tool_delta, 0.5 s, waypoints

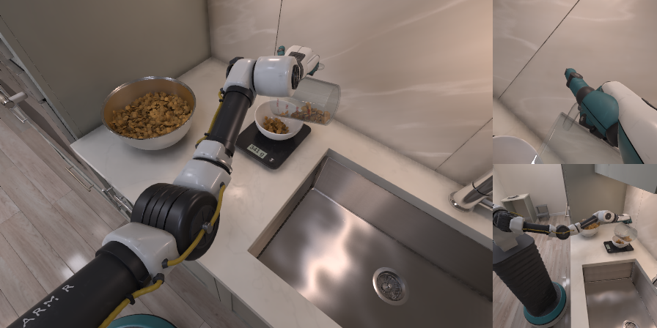R 144 423 587, 26 88 40, 35 -47 81, 0, tips 66 95 79, 22 46 60, 5 46 58, -12 44 54, -29 46 54. Camera 1550, 3 81 58, 100 -4 0

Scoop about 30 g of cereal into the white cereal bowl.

R498500501500500500500t498501501i500501497m500501497r500501498l500500499
